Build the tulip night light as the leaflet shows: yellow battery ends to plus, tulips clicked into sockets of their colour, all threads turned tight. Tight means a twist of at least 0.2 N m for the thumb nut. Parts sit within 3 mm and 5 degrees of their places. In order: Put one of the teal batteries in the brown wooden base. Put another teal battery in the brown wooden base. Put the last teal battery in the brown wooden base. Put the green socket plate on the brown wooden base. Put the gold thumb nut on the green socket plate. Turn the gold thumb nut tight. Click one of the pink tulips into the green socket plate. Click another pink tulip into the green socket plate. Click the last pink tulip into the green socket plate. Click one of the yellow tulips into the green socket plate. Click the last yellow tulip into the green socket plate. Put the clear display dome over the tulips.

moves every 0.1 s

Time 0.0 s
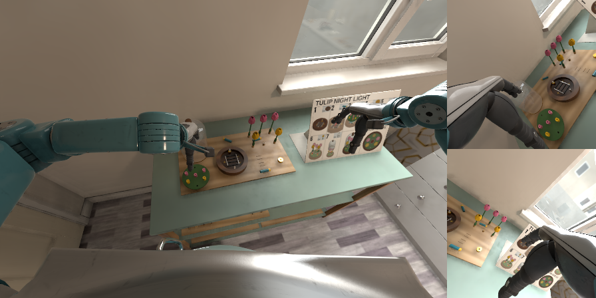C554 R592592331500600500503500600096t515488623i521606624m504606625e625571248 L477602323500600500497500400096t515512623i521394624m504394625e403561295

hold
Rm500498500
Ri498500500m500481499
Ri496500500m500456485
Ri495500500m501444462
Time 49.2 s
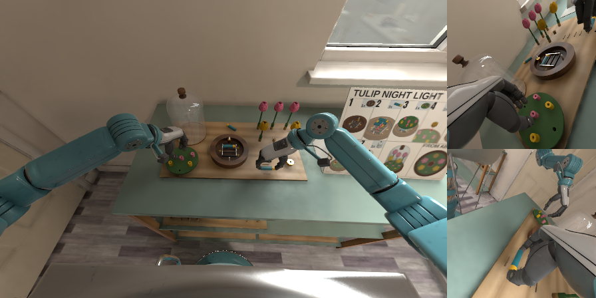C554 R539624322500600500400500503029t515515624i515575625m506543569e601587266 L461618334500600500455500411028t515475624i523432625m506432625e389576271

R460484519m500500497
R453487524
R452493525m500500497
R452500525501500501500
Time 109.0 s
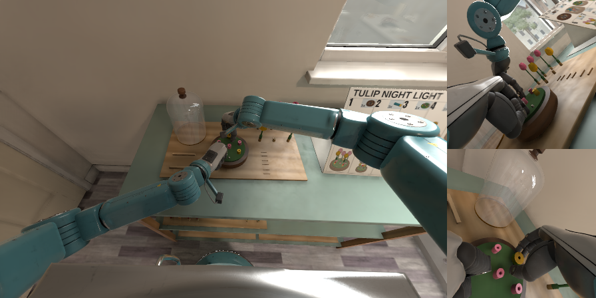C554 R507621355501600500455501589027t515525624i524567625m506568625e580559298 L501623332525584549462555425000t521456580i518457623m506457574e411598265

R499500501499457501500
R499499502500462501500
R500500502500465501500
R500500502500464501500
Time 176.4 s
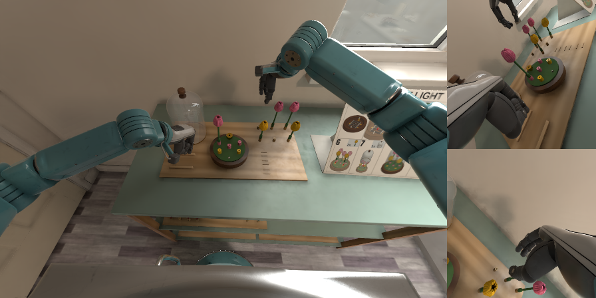C554 R537585368499600501496499600031t515524624i524570626m506570625e592554294 L471612330500600500450500413000t521456580i518453624m506457574e393573278

R543519518500505499500
R531516513500504500500
R519510508
R510505504
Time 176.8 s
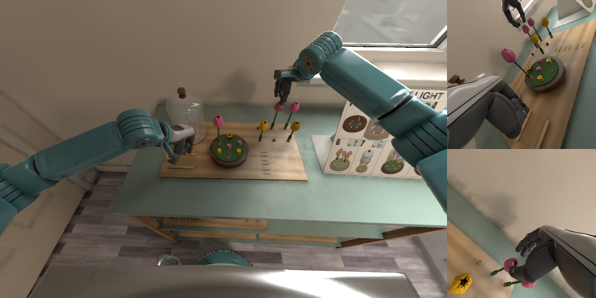C554 R554592375499600499502501600031t515524624i524570626m506570625e595556292 L471612330500600500450500413000t521456580i518453624m506457574e393573278

R504502502501501499500
hold
R500500500500500500500
hold
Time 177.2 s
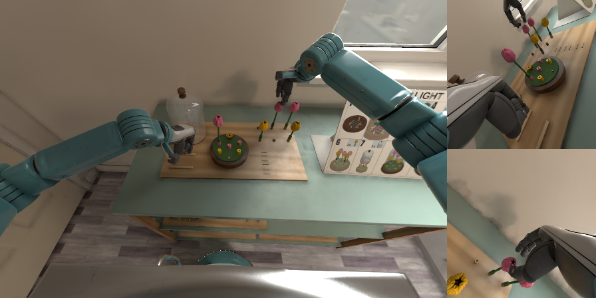C554 R555593376500600500503500600031t515524624i524570626m506570625e596556292 L471612330500600500450500413000t521456580i518453624m506457574e393573278

R500500500
hold
hold
R500508500
R500516500
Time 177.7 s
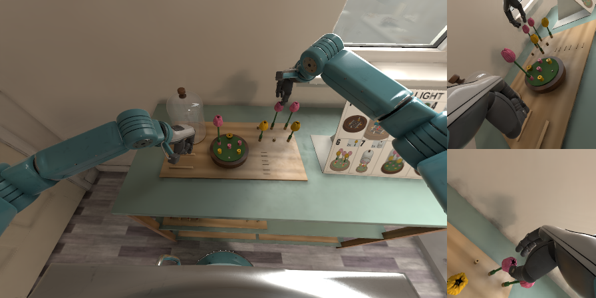C554 R555594376500600500503500600031t515524624i524570626m506570625e596556292 L471612330500600500450500413000t521456580i518453624m506457574e393573278

R500519500e500505498
R500515500
R500509500
hold
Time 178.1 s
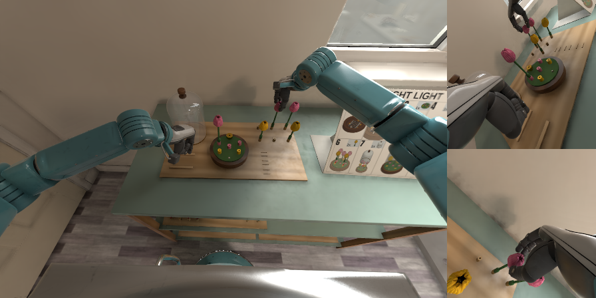C554 R555600376500600500503500600031t515524624i524570626m506570625e596559291 L471612330500600500450500413000t521456580i518453624m506457574e393573278

hold
hold
Rt500504500i500494500m500495500
hold
Rt500504500i500494500m500494500
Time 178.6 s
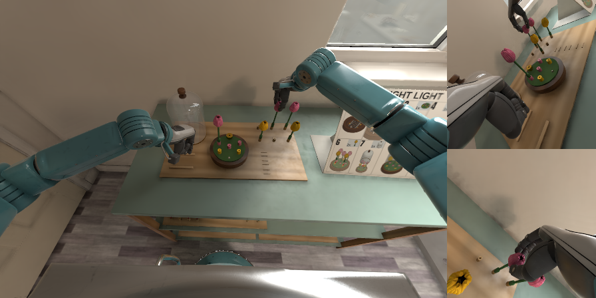C554 R555600376500600500503500600026t515526624i524566626m506567626e595559291 L471612330500600500450500413000t521456580i518453624m506457574e393573278

Rt500499500i500498500m500497500
Rt501513497i499493498m500494498
Rt503528490i498487495m499488494
Rt504538484i497482493m499483492
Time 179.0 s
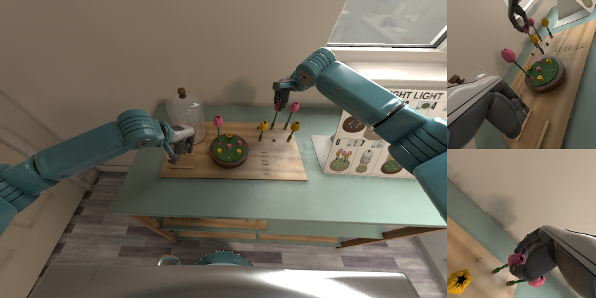C554 R555600376500600500503500600021t515528624i524563625m506564625e595559291 L471612330500600500450500413000t521456580i518453624m506457574e393573278

Ri497482493m499484492
R499493499t504536484i497481493m499483492
R497482498
R486476493500501500500
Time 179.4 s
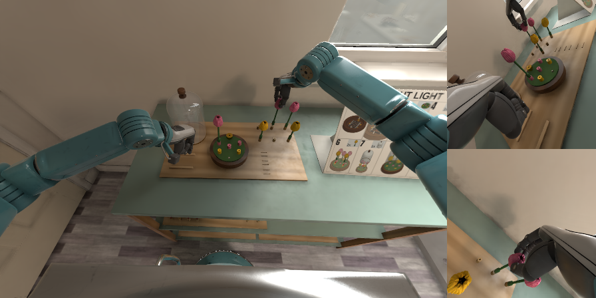C554 R554596375500600500503500600019t515530624i524563625m505564625e596557291 L471612330500600500450500413000t521456580i518453624m506457574e393573278

R467480485500502500500
R451484479500502500500
R445486476500503499500
R445486472e474495512
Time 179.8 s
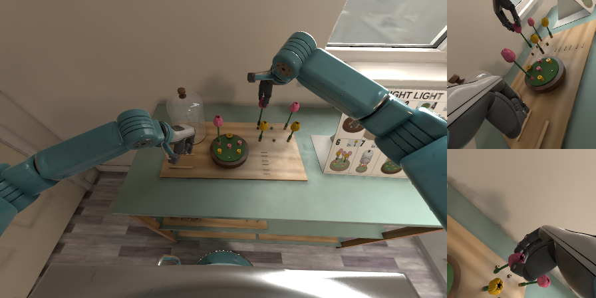C554 R537589368500600501506499600019t515530623i524563625m504564625e589556295 L471612330500600500450500413000t521456580i518453624m506457574e393573278

R447486467499502500500e475495510
R451490462e476499508
R454498459499501500500e475504506
R461502463500501500500i496480492m501483492
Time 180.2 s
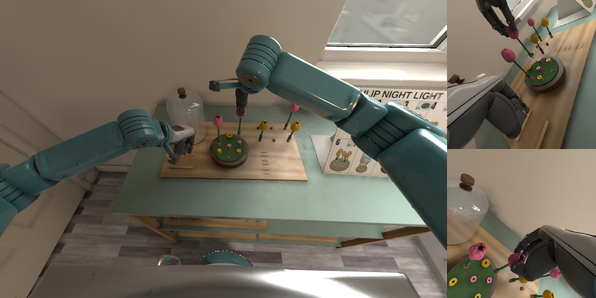C554 R513586350500600500508500600019t515530623i524563625m505564625e579556299 L471612330500600500450500413000t521456580i518453624m506457574e393573278

R472503472500501500500
R483503482499501500500
R491502491
R496501496
